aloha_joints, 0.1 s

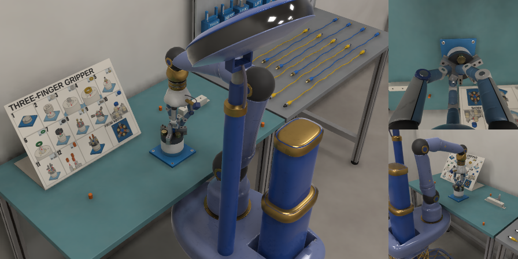R joints -4 -18 -8 123 -2 75 -60, 314 -23 129, 0 0 -100, 53 85 0, 10, tips 0 -12 146, 12 6 146, -13 7 146. Torso joints 390. Base. Camera -679 967 1170, 54 -58 -61, -73 -68 1
[-0.078, -0.306, -0.132, 2.147, -0.039, 1.302, -1.047, 0.07, 0.000, -0.012, 0.146, 0.012, 0.006, 0.146, -0.013, 0.007, 0.146, 0.390, 0.000, 0.000, 0.000]

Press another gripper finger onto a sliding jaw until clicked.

[-0.077, -0.304, -0.134, 2.143, -0.039, 1.303, -1.049, 0.00, 0.000, 0.001, 0.138, -0.006, -0.004, 0.134, 0.006, -0.003, 0.134, 0.390, 0.000, 0.000, 0.000]
